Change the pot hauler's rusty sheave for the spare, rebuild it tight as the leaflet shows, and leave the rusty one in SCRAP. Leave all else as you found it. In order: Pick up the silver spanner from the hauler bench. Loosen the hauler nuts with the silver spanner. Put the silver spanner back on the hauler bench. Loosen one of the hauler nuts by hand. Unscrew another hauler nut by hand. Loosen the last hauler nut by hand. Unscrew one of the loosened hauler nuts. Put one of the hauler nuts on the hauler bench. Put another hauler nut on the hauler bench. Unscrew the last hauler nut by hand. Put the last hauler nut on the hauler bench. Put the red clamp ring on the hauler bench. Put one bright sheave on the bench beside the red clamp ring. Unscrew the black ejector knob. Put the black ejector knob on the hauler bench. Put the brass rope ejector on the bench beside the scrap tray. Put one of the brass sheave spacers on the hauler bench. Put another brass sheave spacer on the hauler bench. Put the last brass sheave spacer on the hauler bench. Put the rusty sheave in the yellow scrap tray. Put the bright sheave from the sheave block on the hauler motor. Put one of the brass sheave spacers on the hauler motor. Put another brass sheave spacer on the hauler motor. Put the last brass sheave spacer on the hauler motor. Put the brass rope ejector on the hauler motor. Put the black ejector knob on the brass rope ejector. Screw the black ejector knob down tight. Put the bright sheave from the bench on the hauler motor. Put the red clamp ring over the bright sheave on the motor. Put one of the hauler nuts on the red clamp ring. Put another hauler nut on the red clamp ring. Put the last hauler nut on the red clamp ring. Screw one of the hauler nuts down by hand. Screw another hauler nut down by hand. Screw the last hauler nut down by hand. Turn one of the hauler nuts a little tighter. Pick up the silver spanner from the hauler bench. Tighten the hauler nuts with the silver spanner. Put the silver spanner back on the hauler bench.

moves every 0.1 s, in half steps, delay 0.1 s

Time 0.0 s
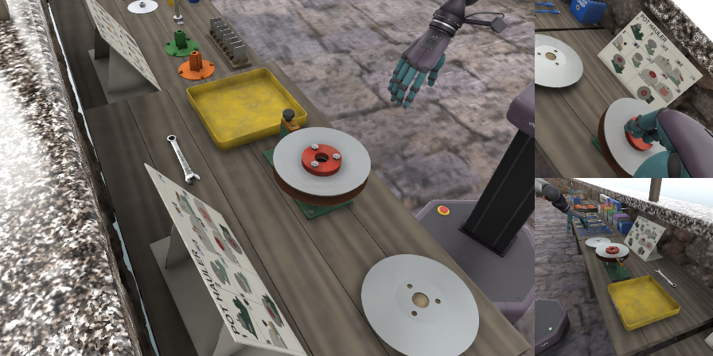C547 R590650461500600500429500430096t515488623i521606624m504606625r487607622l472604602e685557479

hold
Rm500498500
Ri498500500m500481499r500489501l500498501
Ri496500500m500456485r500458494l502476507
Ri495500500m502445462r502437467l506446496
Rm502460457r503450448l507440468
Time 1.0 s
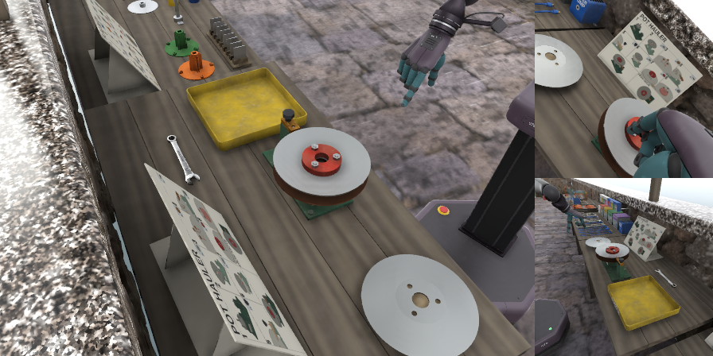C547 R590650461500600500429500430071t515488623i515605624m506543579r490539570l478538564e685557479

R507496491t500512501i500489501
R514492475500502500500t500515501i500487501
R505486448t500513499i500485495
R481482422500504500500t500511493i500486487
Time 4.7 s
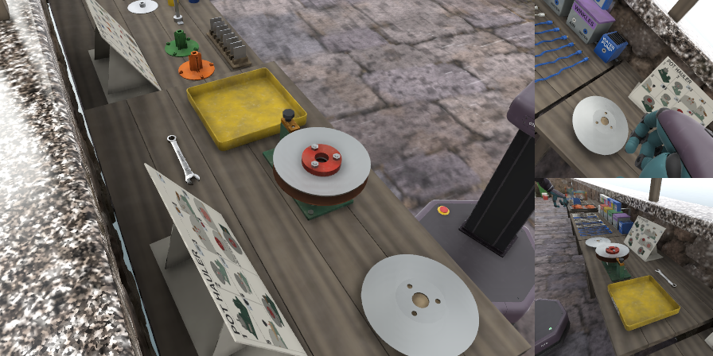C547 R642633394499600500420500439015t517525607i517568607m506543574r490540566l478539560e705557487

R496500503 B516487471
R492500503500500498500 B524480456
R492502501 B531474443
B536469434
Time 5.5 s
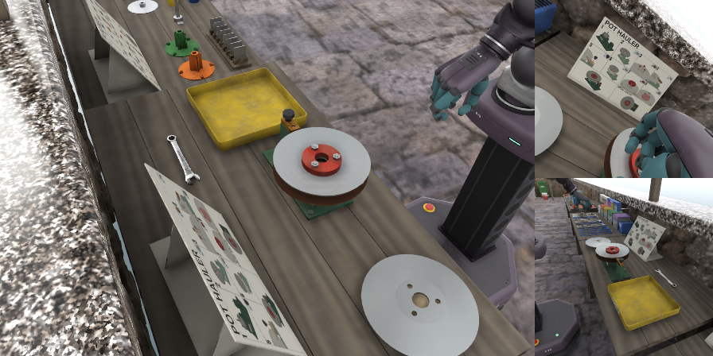C547 R586633418500600500406500466015t517525607i517568607m506543574r490540566l478539560e677557488

B537467429
B533471437
B527477448
B521483461
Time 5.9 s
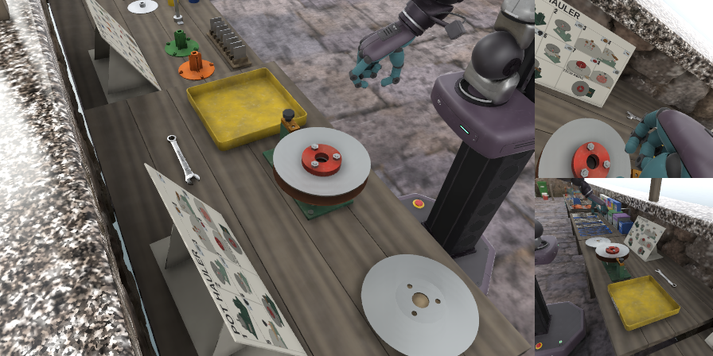C547 R552633445500600500401500486015t517525607i517568607m506543574r490540566l478539560e654557495

B513489476
hold
hold
hold
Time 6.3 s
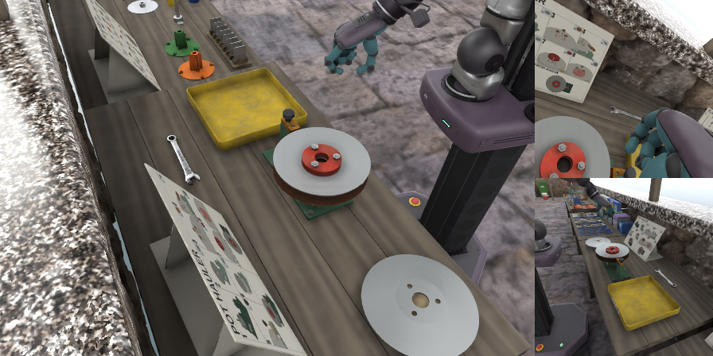C547 R547633452500600500400500491015t517525607i517568607m506543574r490540566l478539560e650557497

hold
hold
hold
hold
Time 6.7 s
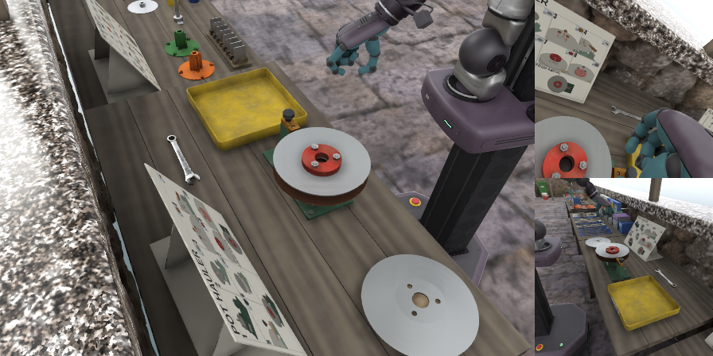C547 R547633451500600500400500490015t517525607i517568607m506543574r490540566l478539560e650557497

hold
R500500502
R500508502e500508500
R500520502e500520500
R500536502e500538500
R500552502e500550500
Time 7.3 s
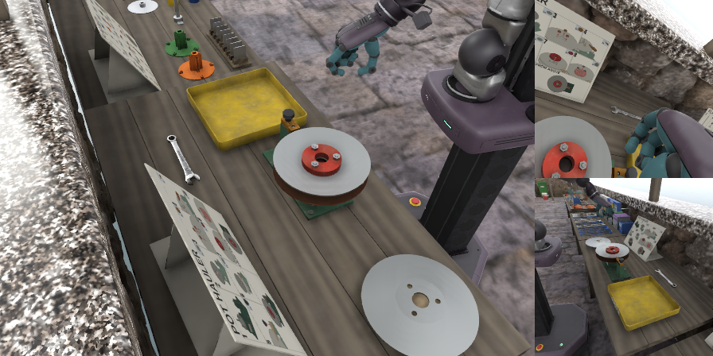C547 R547635452500600500400500490015t517525607i517568607m506543574r490540566l478539560e649559497

R500566502e498556498
R500568502e498558498
R500564502e498558500
R500560502e500558500
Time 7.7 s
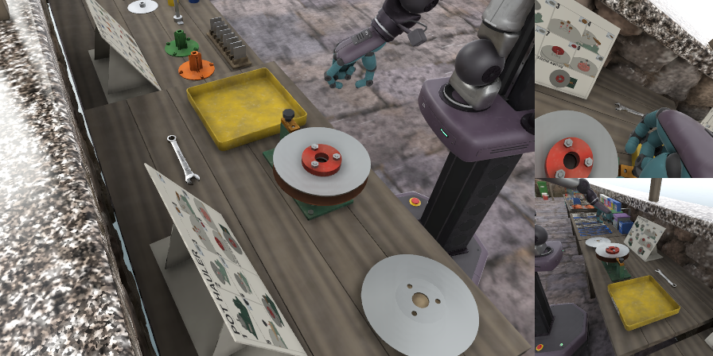C547 R547644451500600500400500490015t517525607i517568607m506543574r490540566l478539560e649566497

R502558502e500558500
R502558502e500558500
R502556502e500558500
R500554502e500558502
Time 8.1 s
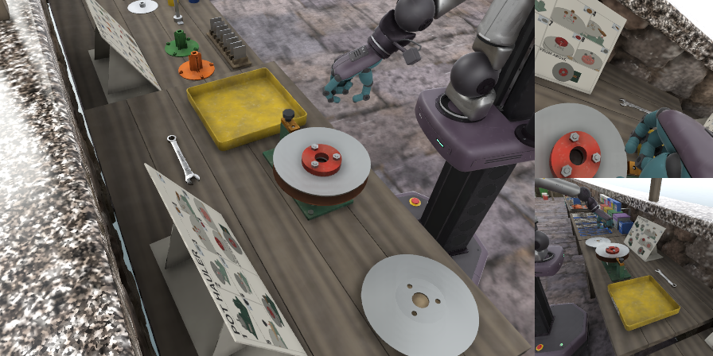C547 R547653451500600500400500490015t517525607i517568607m506543574r490540566l478539560e649574497

R500554502e500558500
R500556502e500558500
R500556502e500558500
R500554502e502558500
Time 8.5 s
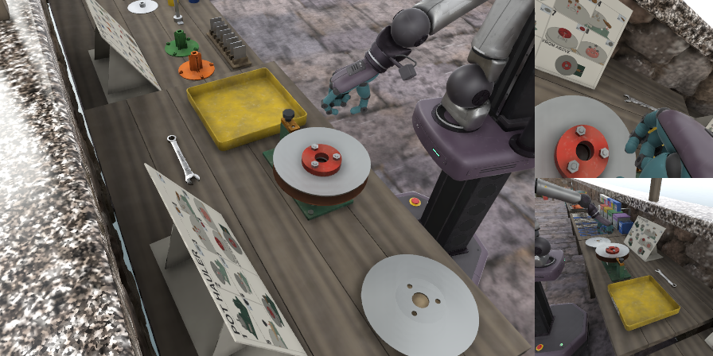C547 R547663451500600500400500490015t517525607i517568607m506543574r490540566l478539560e649586497

R500544502e504558501
R500530502e504544501
hold
hold
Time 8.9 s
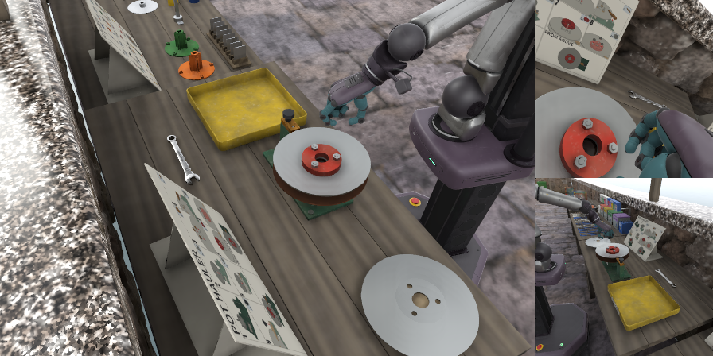C547 R547670452500600500400500490015t517525607i517568607m506543574r490540566l478539560e650593497

hold
hold
B500499500
B503491500
B509477500
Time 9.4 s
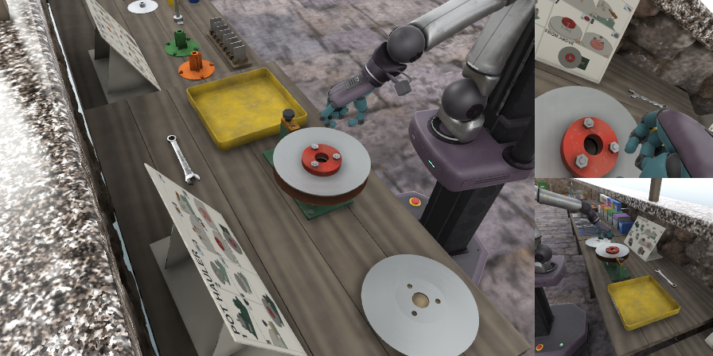C547 R547670452500600500400500490015t517525607i517568607m506543574r490540566l478539560e649593498

B515462501
B517455501
B516459500
B511472500
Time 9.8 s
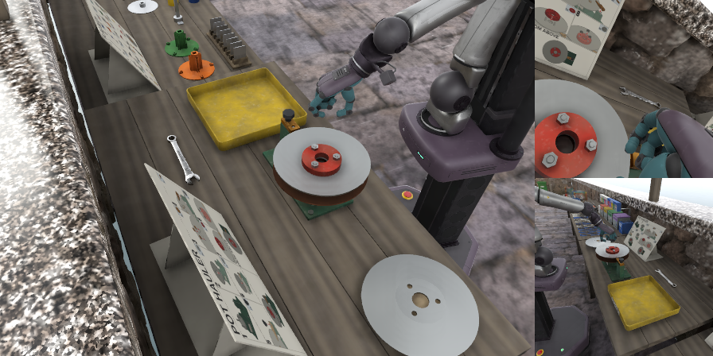C547 R538670465500600500400500490015t517525607i517568607m506543574r490540566l478539560e639593512

hold
hold
hold
hold
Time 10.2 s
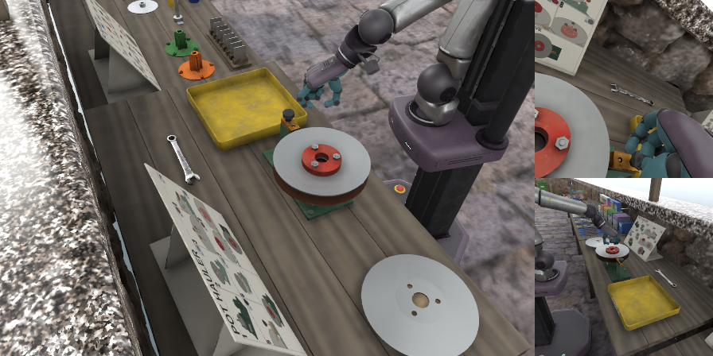C547 R535670469500600500400500490015t517525607i517568607m506543574r490540566l478539560e638593515

hold
hold
hold
hold
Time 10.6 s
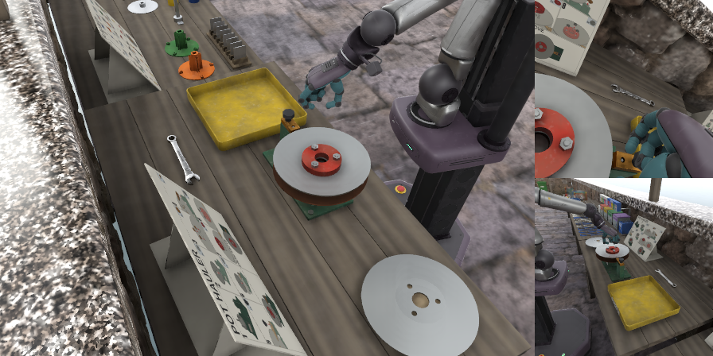C547 R535670469500600500400500490015t517525607i517568607m506543574r490540566l478539560e638593514

R500476502
R494456501
R457448499500496500500
R416458496498492502500
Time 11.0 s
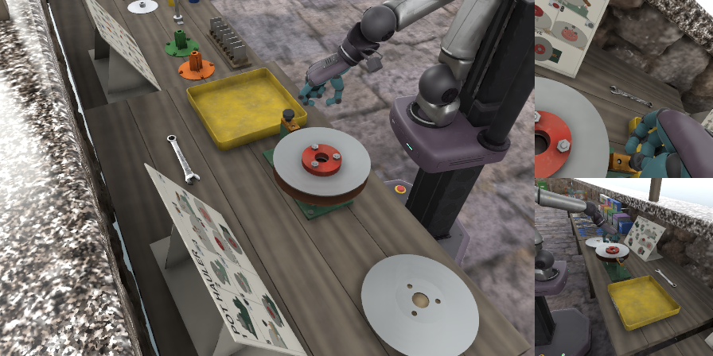C547 R534665469500600500401500490015t517525607i517568607m506543574r490540566l478539560e638593515

R379474492498492502500
R361486492498492502500
R363494495500492502500
R375498503500490502500
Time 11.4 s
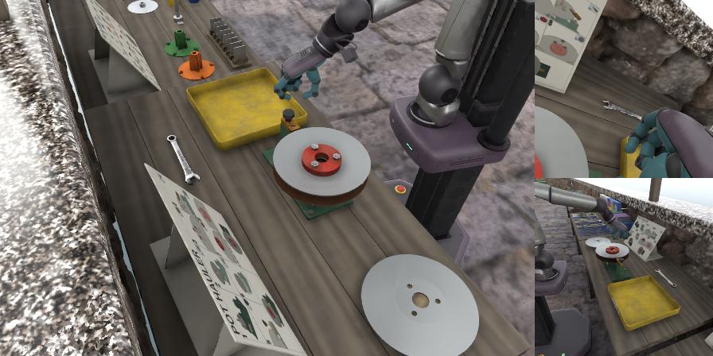C547 R517662468499600500401499486015t517525607i517568607m506543574r490540566l478539560e626593512

R393500516499490504500
R405498525499490504500
R397498524499490504500
R379498519499488504500
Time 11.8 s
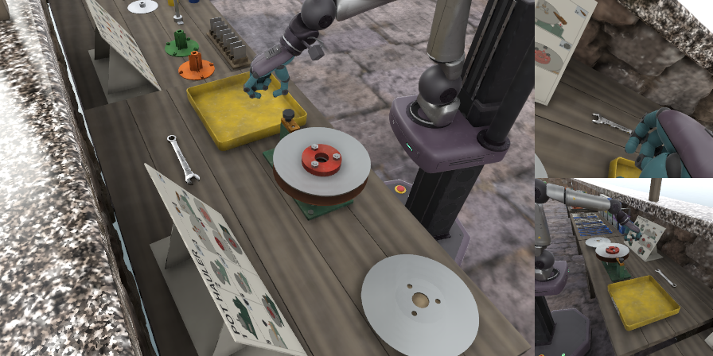C547 R500662470498600500402498481015t517525607i517568607m506543574r490540566l478539560e611594509

R364500511499488504500
R355500509499488504500
R353500509499488504500
R353498509499488504500
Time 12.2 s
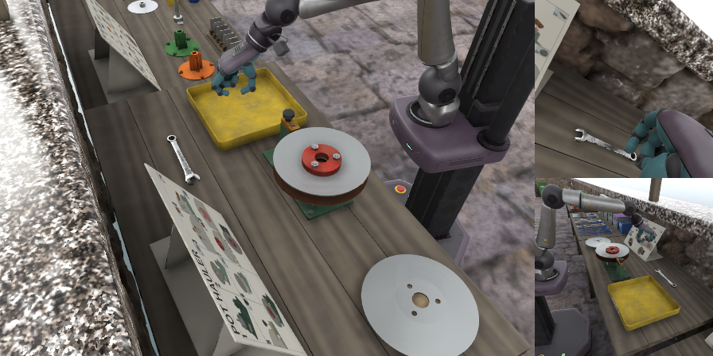C547 R479662472497600499403497474015t517525607i517568607m506543574r490540566l478539560e593599508

R353500509497488505500
R357506508497488505500
R363520507497488505500
R376540509499488504500
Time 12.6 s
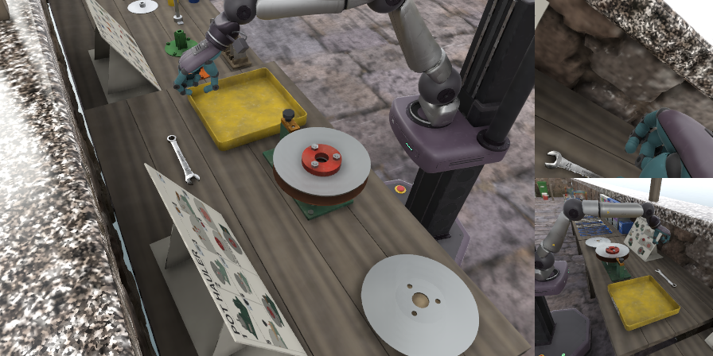C547 R456663473496600498405495468015t517525607i517568607m506543574r490540566l478539560e572611507

R404574506499488504500
R434604505499488504500
R466628504499488504500
R486640502499488504500
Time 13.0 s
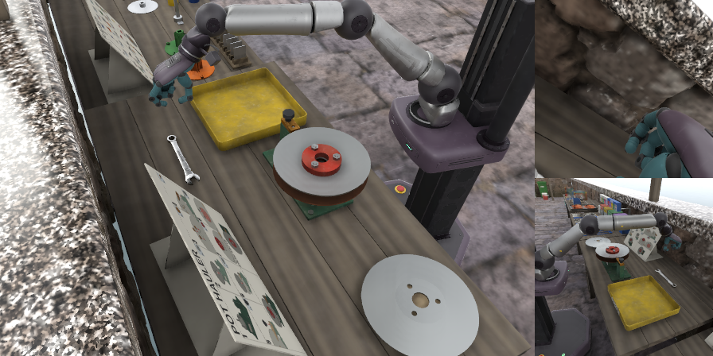C547 R441674474495600497408494462015t517525607i517568607m506543574r490540566l478539560e556629507

R498646500499488504500
R500646502499488504500
R502640502499488504500
R502630502498490502500
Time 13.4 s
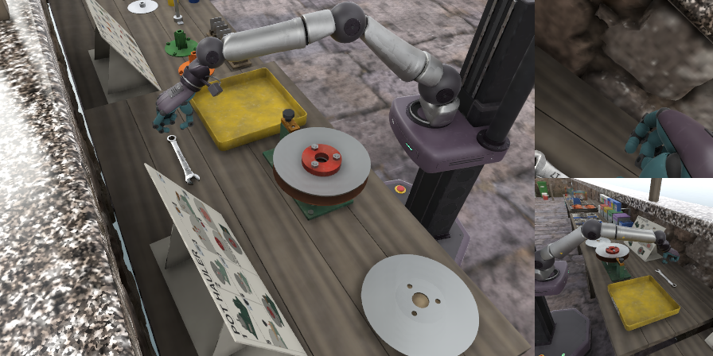C547 R440697474493600496411492456015t517525607i517568607m506543574r490540566l478539560e553633510

R502606502498492502500
R502580500
R502550502
hold
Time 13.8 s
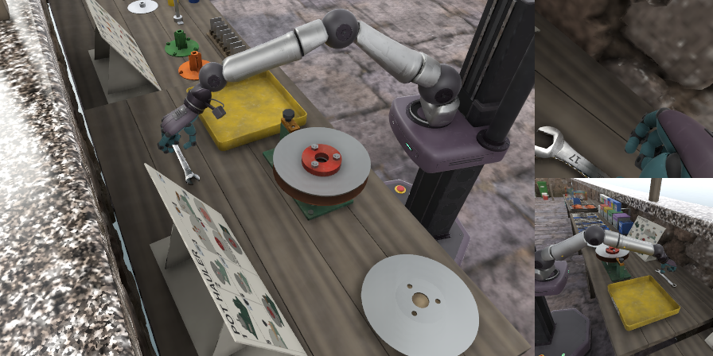C547 R440714474492600495413491452015t517525607i517568607m506543574r490540566l478539560e549639513

hold
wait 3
R502498500
R504498497
hold
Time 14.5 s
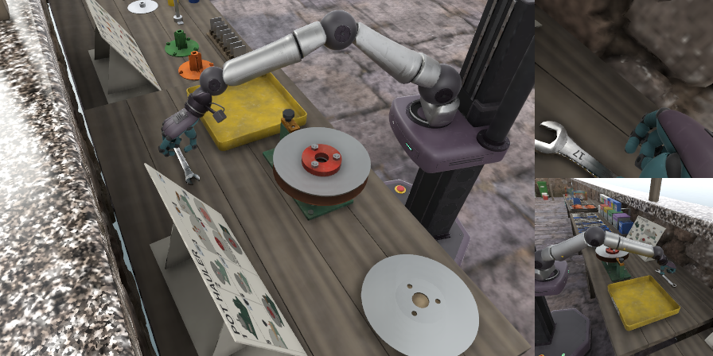C547 R440716474492600495413491452015t517525607i517568607m506543574r490540566l478539560e548640514

hold
hold
hold
R504512501500498500500
R507526503
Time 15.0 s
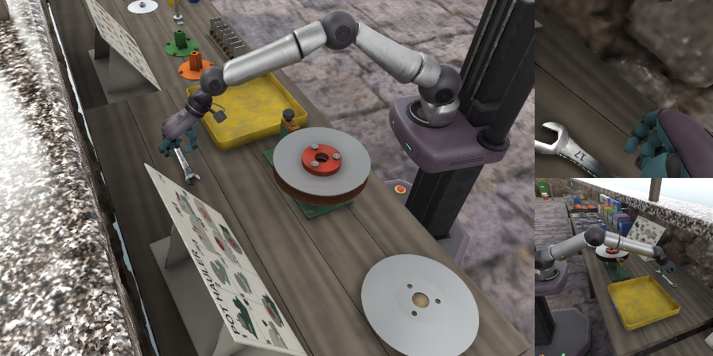C547 R440716474492600495413491452015t517525607i517568607m506543574r490540566l478539560e549640513

R507536505
R505534505
R505522503500500502500
hold
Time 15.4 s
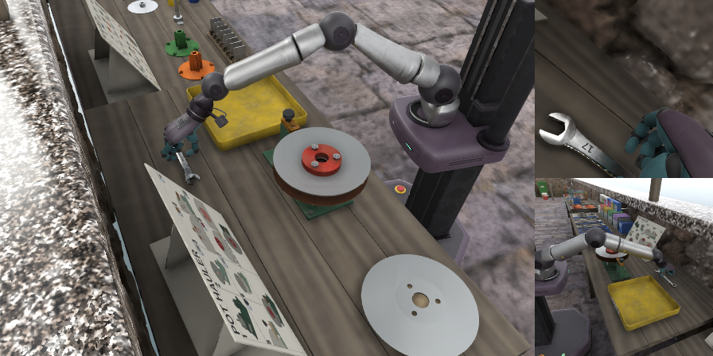C547 R440720474492600495413491451015t517525607i517568607m506543574r490540566l478539560e548641514

hold
hold
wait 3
R500502502
R500504502
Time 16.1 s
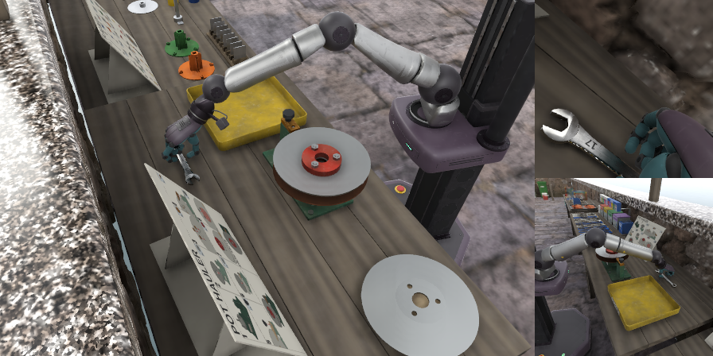C547 R441722474491600496413490451015t517525607i517568607m506543574r490540566l478539560e548641515

R500508502
R500508500
R502508500
R502508500
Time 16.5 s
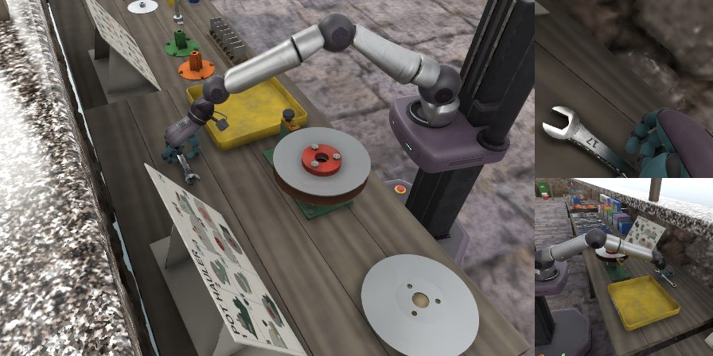C547 R441723474491600496413490451015t517525607i517568607m506543574r490540566l478539560e547642515

R502508502
R502508502
R500510502
R502498500
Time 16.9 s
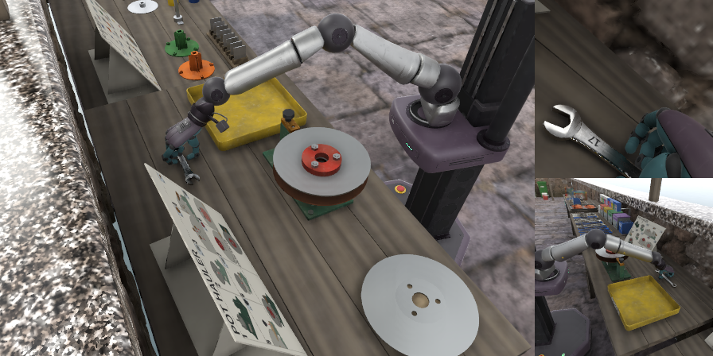C547 R441724474491600496413490451015t517526606i517568607m506543574r490540566l478539560e547643515

hold
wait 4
R500500502
R499502504498500500500
R497502505t501499501
